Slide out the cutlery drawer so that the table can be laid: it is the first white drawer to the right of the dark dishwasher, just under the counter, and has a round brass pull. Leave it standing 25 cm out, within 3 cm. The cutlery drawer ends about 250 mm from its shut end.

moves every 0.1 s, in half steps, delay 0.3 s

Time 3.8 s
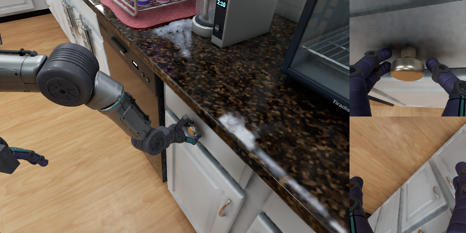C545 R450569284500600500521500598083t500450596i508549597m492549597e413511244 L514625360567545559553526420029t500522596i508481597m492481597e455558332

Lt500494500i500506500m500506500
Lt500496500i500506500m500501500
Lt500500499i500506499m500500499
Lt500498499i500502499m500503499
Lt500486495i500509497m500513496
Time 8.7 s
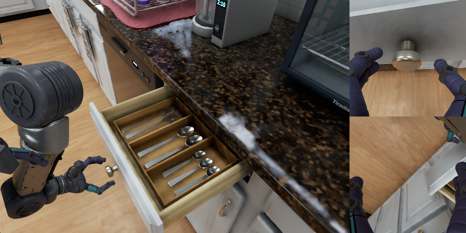C545 R450570284500600500521500598083t500450596i508549597m492549597e414511244 L458622323566548558552526419054t500533596i508470597m492466596e453553314

L466462471493502507500t500508500i500490500m500491500e500488507
L473470478494500506500t500506500e498484499
L484480485498500503500e496478488
L493488493499500502500t500501500
L497496498
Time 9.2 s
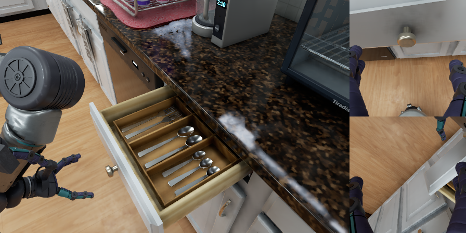C545 R450569284500600500521500598083t500450596i508549597m492549597e413511244 L449612314563557554550524417083t500548596i508452597m492452597e454550317

hold
hold
hold
hold
hold
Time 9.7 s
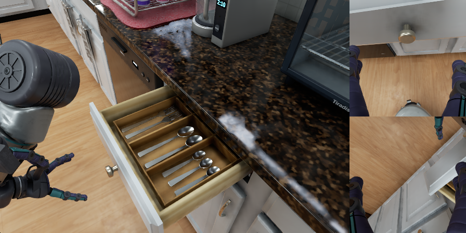C545 R450569284500600500521500598083t500450596i508549597m492549597e413511244 L447611313562558553550523417083t500550596i508451597m492451597e453548315

hold
hold
hold
hold
hold
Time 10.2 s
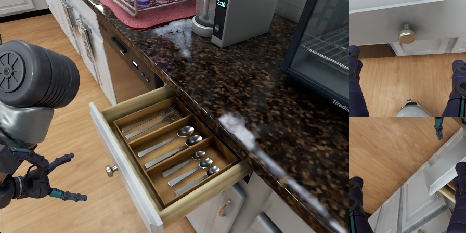C545 R450569284500600500521500598083t500450596i508549597m492549597e413511244 L447611313562558553550523417083t500550596i508451597m492451597e453548315

hold
hold
hold
hold
hold
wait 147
done
